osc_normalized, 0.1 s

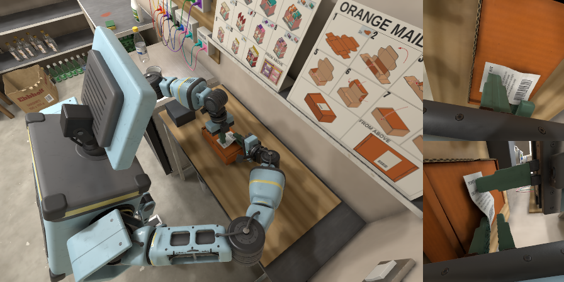R 607 -78 973, 1 94 -34, -1 34 94, 13. L 551 -54 965, 2 -25 -97, 100 2 1, 0. Base. Camera 234 -457 1713, 30 47 -83, 83 -55 -1

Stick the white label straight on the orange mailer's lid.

[-0.002, -0.009, 0.002, 0.000, 0.000, 0.000, 0.76, 0.000, 0.000, 0.000, 0.000, 0.000, 0.000, 1.00, 0.000, 0.000, 0.000]
